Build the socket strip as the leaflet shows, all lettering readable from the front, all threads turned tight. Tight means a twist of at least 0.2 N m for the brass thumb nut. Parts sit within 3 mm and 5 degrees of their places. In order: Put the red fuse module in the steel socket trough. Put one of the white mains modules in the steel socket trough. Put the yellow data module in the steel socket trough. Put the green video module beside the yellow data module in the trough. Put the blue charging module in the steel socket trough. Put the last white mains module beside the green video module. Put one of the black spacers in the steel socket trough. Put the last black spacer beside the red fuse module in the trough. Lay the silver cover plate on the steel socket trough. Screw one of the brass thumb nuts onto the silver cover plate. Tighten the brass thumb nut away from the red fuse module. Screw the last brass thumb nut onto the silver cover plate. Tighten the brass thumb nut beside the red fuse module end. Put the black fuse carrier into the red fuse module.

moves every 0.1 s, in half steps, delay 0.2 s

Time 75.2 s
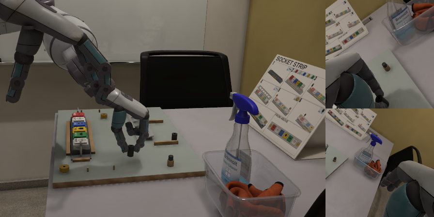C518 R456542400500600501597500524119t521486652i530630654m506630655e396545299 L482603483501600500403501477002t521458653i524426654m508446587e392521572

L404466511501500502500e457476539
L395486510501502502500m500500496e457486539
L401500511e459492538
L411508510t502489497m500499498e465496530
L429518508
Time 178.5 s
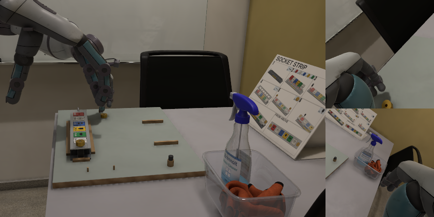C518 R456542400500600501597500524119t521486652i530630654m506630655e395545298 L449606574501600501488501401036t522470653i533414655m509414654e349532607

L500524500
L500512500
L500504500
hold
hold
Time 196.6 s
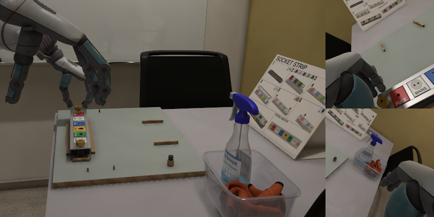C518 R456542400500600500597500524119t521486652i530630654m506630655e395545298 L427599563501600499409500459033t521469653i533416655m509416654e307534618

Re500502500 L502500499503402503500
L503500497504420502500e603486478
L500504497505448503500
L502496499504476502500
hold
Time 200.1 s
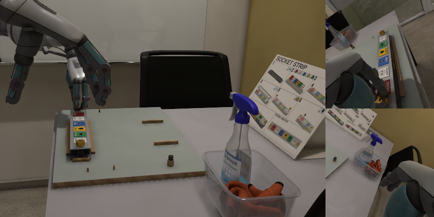C518 R456542400500600501597500524119t521486652i530630654m506630655e395545298 L427601564501600499462501593013t522459653i535426655m508426654e314535617

L503500500501608502500
L503498500501602502500e609494469
L502498499503590503500t499479493
L502500499503576503500e571492474
L500500500503560503500
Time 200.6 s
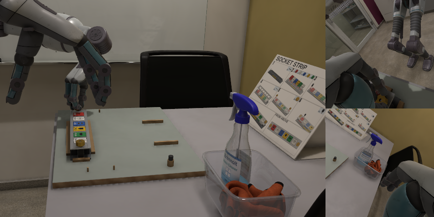C518 R456542400500600501597500524119t521486652i530630654m506630655e395545298 L427601564501600498545501589013t522459653i535426655m508426654e336534612

L500500500501546502500
L500500500503530500500t500481494i497512496
hold
hold
Lt500486496i498510497m501507498
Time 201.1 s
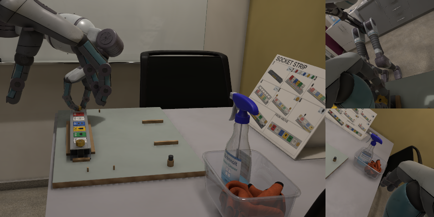C518 R456542400500600501597500524119t521486652i530630654m506630655e395545298 L427601563500600499584501555013t521460653i534426655m508426654e349534607

Lm501506497
Lt500492498i499506498m500504498
L501498502t500499500i500501500m499501500
L501496502t500500499i500499500m499500500
L500496500t500501500
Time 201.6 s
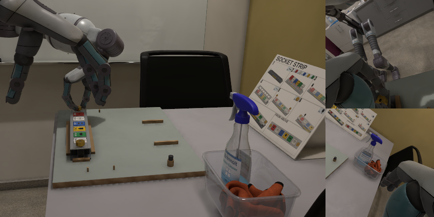C518 R456542399500600501597500524119t521486652i530630654m506630655e395545298 L427601563499600500584501555014t521460653i535426655m509426654e349534607

L500494500500490500500i499500499m500500499e494492502
L500494500500468500500t500501500i499499499m500499499e481492508
L498496501500440500500t500504500i499496500m500495500
L500498503500410500500t500507500i499489499m501492500e426508529
L498500504497392500500i499491500m501493501
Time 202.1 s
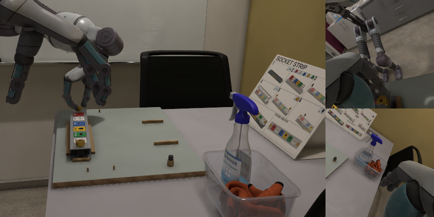C518 R456542399500600501597500524119t521486652i530630654m506630655e395545298 L428600563499600500574501568018t521462653i534424655m508424654e344533609

L497500503497386500500t500503500i500495500e384508534
L496498501499386498500
L496498498499392498500i500501500m500499500e384500522
L497498500497400497500i500501500
L499498498497412497500
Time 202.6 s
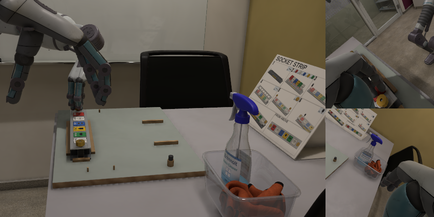C518 R456542400500600501597500524119t521486652i530630654m506630655e395545298 L427600564499600500484499599032t521468653i534415655m509417655e317534616

L499500498499422496500
L499500498500428497500
L497500497500430497500
L499500498500432497500e463498502
L499500498500434497500
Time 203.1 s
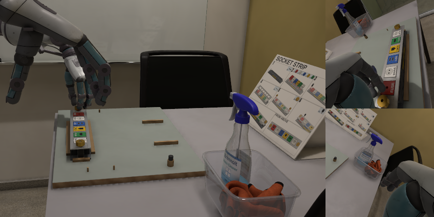C518 R456542400500600501597500524119t521486652i530630654m506630655e395545298 L427600564500600500420500561032t521468653i534416655m509416654e300535618

L499500498502434499500
L499500498500434500500
L500500497502434499500
L500500497502432499500
L500500497503424500500
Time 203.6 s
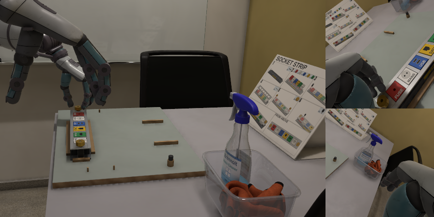C518 R456542400500600501597500524119t521486652i530630654m506630655e395545298 L427600564500600499400501503032t521468653i534416655m509416654e298535618

L502500499503418500500
L502500499503412500500
L502500499503402503500
L502500496503400503500e629480478
L503500497504416502500e614476475
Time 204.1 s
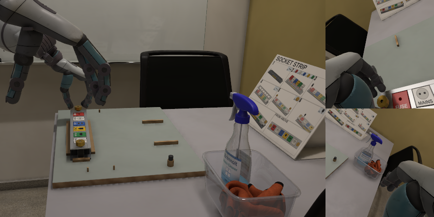C518 R456542400500600500597500524119t521486652i530630654m506630655e395545298 L427600563501600499419501442032t521468653i534416655m509416654e310535617

Re497500497 L502498499505440503500
L500498500503468503500
hold
hold
L500500500
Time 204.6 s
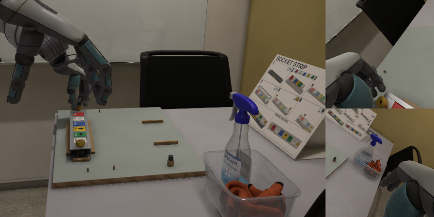C518 R456542399500600501597499524119t521486652i530630654m506630655e395545298 L428599563501600500470500404032t521468653i534416655m509416654e333530613

Lt500498500i500503500m500502500
L500502500t500496500i500505500m500505500
L500504500t500496500i500505500
L500506500t500496500i500505500m500505500
L500506500t500497500i500505500m500505500
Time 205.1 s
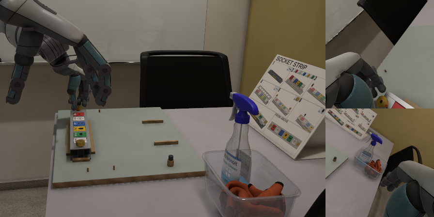C518 R456542400500600501597500524119t521486652i530630654m506630655e395545298 L427600563500600501471501404027t521466653i534419655m509419655e333530613

Lt500497500i500505500m500505500
L500500500500504500500t500501500i500506500m500505500
L500500500500516500500i500503500m500502500
L499500498500530500500t501493499i499503499m500503499
L499500498500546500500t502484496i498507497m500506497
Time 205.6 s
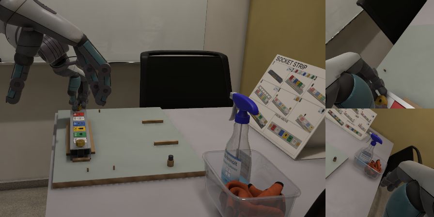C518 R456542400500600501597500524119t521486652i530630654m506630655e395545298 L427601563500600501469501405018t521464653i534426655m509425655e332531613

L500500500500560500500t502478493i498510495m500509495
L498500501499576498500t502478493i498512496m500511495
L498500501497586497500e394510516
L498500501497588497500i498511496
L498498501497588497500
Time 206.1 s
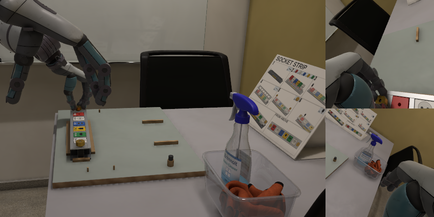C518 R456542400500600501597500524119t521486652i530630654m506630655e395545298 L427601563500600501424500435014t522461653i534426654m509426654e313533617

L498500501497582497500
L500500500497574497500
L500500500497568500500
L501500502497566500500e487498500
L501500502497566500500
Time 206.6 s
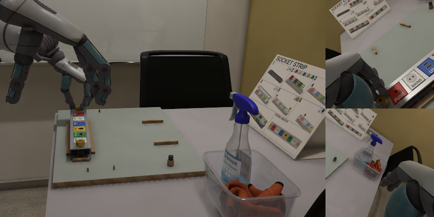C518 R456542400500600501597500524119t521486652i530630654m506630655e395545298 L427601563501600501400501504014t522460653i534426654m509426654e298536618

L501498502499566498500
L501498502499566498500
L501498502497566500500e531494501
L501498502498570501500
L501498502500572500500
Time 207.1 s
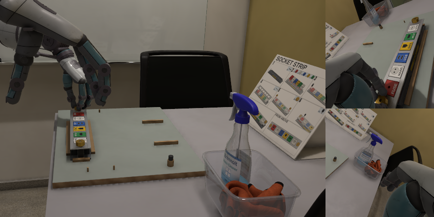C518 R456542400500600501597500524119t521486652i530630654m506630655e395545298 L427601563501600500417501555014t522460653i534426654m509426654e300536618

L501498502500582500500
L501498502500592503500e592494490
L503498500500602503500
L503498500501608502500e619490476
L503498500501606502500
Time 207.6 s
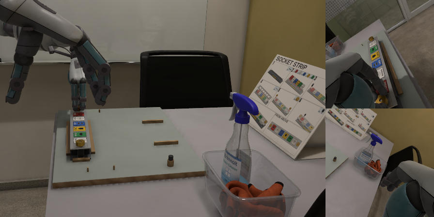C518 R456542400500600500597500524119t521486652i530630654m506630655e395545298 L427601564501600499474501597014t522460653i534425654m509426655e316535617

L503498500503600503500e601492470
L503500500503588503500t500480493m499511494
L503498500503574503500
L501498502503558503500e552490479
L501498502504542502500
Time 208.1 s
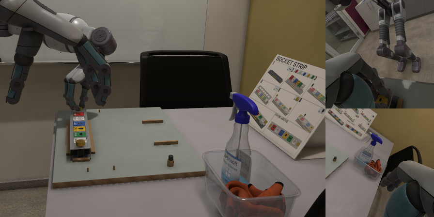C518 R456543400500600500597500524119t521486652i530630654m506630655e395545298 L428601563500600498566501575014t522460652i534425654m509426654e344534609

L500498500504526502500
hold
L501498502501502502500
hold
Lt501482494m499511495
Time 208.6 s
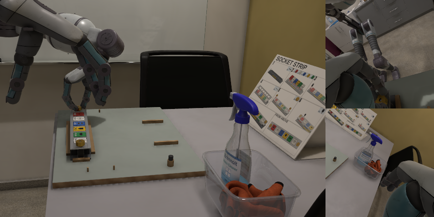C518 R456542400500600501597500524119t521486652i530630654m506630655e395545298 L428601563499600499584501555014t522459652i534425654m509425654e349533607

Lt500491498i499506499m500505498
L500496500t501500500i500499500m501500500
L500494500t500501500m500499500
hold
L500494500500486500500t500500499i500500499m500500499
L498494501500462500500t500501500i500499500m500499500
L500498503500432500500t500505500i500494500m500494500e448502521
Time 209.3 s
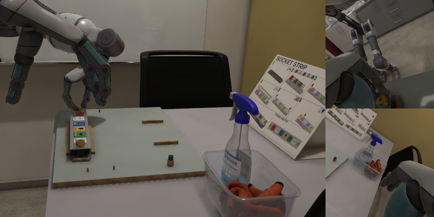C518 R456542400500600501597500524119t521486652i530630654m506630655e395545298 L428601563499600499583501555018t522461653i534423655m509423654e349533607

L498500504500406500500t500507501i500492500m500493500
L497498503500390500500e397504534
L496500501499384498500i500497500m500497500
L497498500499386498500e383504527
L497500500496394498500
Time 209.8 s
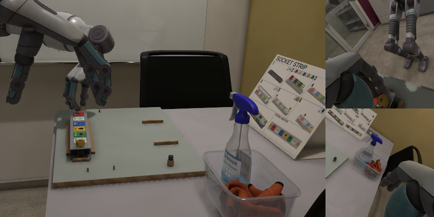C518 R456543400500600501597500524119t521486652i530630654m506630655e395545298 L428600564499600500532500595030t522467653i534416654m509417654e334534613

L497498500497402497500
L497500500497414497500e412500509
L499500498497424497500
L499500498499428498500
L499500498502430499500
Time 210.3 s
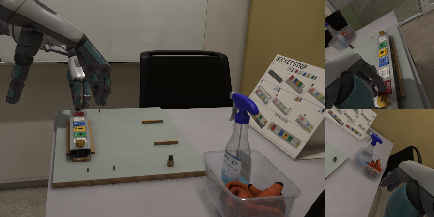C518 R456542400500600501597500524119t521486652i530630654m506630655e395545298 L427600564500600499437500578032t522468653i534415654m509416654e305535618

L499500498500432497500
L497500497500434497500
L499500498502434499500
L500500497502432499500
L500500497502432499500e518492501
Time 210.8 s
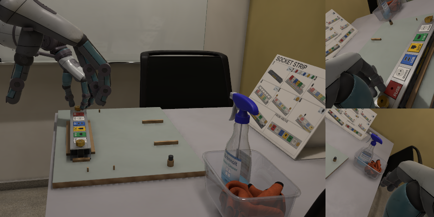C518 R456542400500600501597500524119t521486652i530630654m506630655e395545298 L427600564500600499403501526032t522468653i534415654m509416654e297536618

L500500497502430499500
L502500499503424500500
L500502500501418502500e572486496
L502500499501410502500
L502500499503402500500
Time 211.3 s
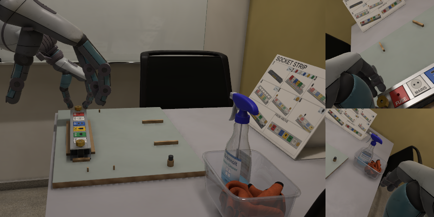C518 R456542400500600501597500524119t521486652i530630654m506630655e395545298 L427600563501600499408501461032t522468653i534415654m509416654e307534618

L502500496504404502500e622482479
L502500499504420502500
L503498500504442502500
L500502500503470503500
hold
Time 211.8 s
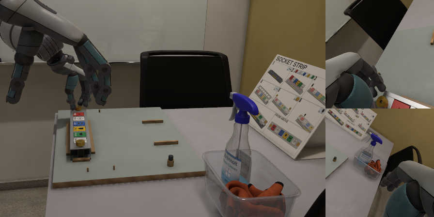C518 R456543399500600500597500524119t521486652i530630654m506630655e395544298 L427600563502600500463501407032t522468653i534415654m509416654e331531613

hold
hold
L499500498t500497500i499502500m500502500
L499504498t500495500i499505500m500504500
Lt500495500m500504500
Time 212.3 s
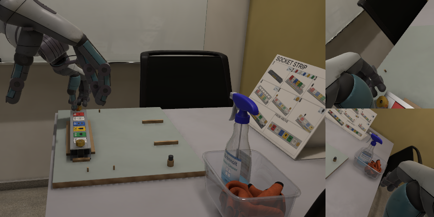C518 R456542400500600501597500524119t521486652i530630654m506630655e395544298 L427600563501600501471501404031t522467653i534416654m509416654e333531613

L500504500t500496500i500505500m500504500
Lt500496500i500505500m500504500
L500502500500502500500t500496500i500505500m500504500
L500500500500514500500t500501500i500505500m500504500e485492504
L498502501500526500500t500499500i500501500m501500500
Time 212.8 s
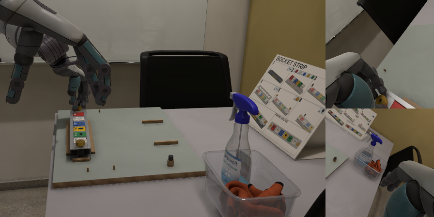C518 R456542400500600501597500524119t521486652i530630654m506630655e395544298 L427601563500600501470501404019t522462653i533423655m509422654e333531613

L498502501500542500500t500490497i500504498m500503498
L500500500500558500500t501480494i499507497m499507497
L498500501499574498500t502474491i498511496m499511495
L498500501499586498500t502476492e396512517
L500500503497590497500m500510496
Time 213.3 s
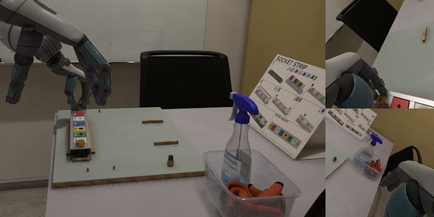C518 R456542399500600501597500524119t521486652i530630654m506630655e395545298 L427601563500600501432501426015t522460653i534425654m508424654e319532616

L500500503497588497500
L500498503497582497500
L500500503497576497500
L500500503497570500500e466500502
L501500502497568500500
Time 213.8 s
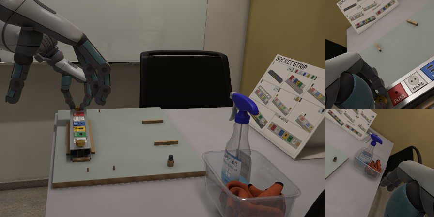C518 R456542400500600501597500524119t521486652i530630654m506630655e395545298 L427601563501600501400501495015t521459653i533425654m509424654e299536618

L503500503497566500500
L503500503499566498500
L503500500499566498500
L503498500497566500500
L504498502497568500500e541490500
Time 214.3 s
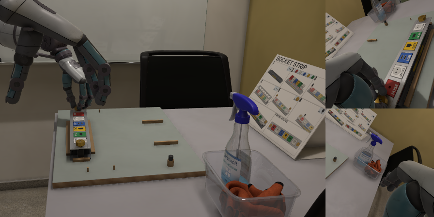C518 R456542400500600501597500524119t521486652i530630654m506630655e395545298 L427601563501600501412500548014t522459653i534425654m509424654e298535618

L503500500497572500500
L503498500498580501500
L503500500500592503500
L504500499501602502500e608494485
L504500499500608500500
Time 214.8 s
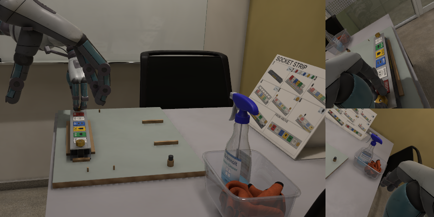C518 R456542400500600500597499524119t521486652i530630654m506630655e395545298 L427601564501600499471501596014t522459653i534425654m509424654e315535617

L503500497501606502500e614492472
L503500497500602503500
L503500497501592502500e593490469
L503500497503576503500
L500500497503560503500
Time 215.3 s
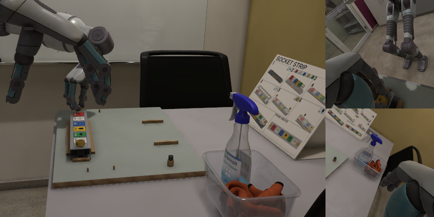C518 R456542400500600500597500524119t521486652i530630654m506630655e395545298 L427601564501600498553501585014t522459653i534425654m509424654e336534612

L500500497501546502500
L500500497501530502500
hold
L499500498501504502500
Le502490499
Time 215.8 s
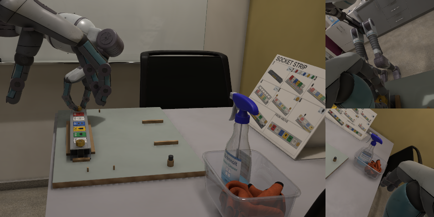C518 R456542400500600501597500524119t521486652i530630654m506630655e395545298 L428601564499600499584501555014t522459653i534425654m509424654e349533607

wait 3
Lt502488496i499506498m500506498
L499498498t500499500i500501500m500501500
L500496500t500501500i500499500m500499500
L500496500500496500500
L500496500500476500500t500500499i500499500m500499500
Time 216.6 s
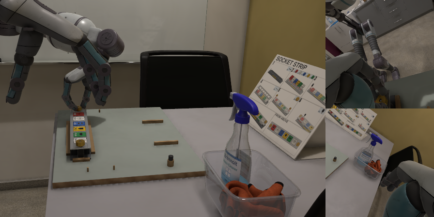C518 R456542400500600501597500524119t521486652i530630654m506630655e395545298 L427601563499600499584501554016t521461653i534425654m509424654e349532607

L500496500500452500500i500499500m500499500
L498498501500420500500t500504500i500495500m500495500e436506526
L497498503500396500500t500507501i500492500m500494500
L497498503499386498500e390504535
L497498503499386498500
